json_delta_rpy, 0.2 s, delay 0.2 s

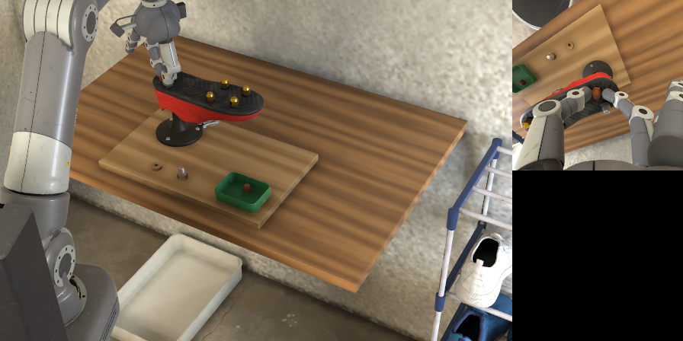R 676 -49 192, 0 0 -100, 78 63 0, 18, tips 0 -23 176, 30 120 161, 0 18 178, -30 120 161. Camera -823 -575 1211, 75 17 -64, 19 -98 -3

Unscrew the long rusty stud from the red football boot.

{"arm": {"position": {"x": 0.9, "y": -0.8, "z": 0.0}, "rotation": {"roll": 0.0, "pitch": 0.0, "yaw": -3.6}, "grip": 0.00, "thumb": {"thumb_x": 0.0, "thumb_y": 16.5, "thumb_z": -5.6}, "index": {"index_x": 0.0, "index_y": -8.0, "index_z": 5.6}, "middle": {"middle_x": 0.0, "middle_y": -23.3, "middle_z": -10.1}, "ring": {"ring_x": 0.0, "ring_y": -7.9, "ring_z": 6.8}}}
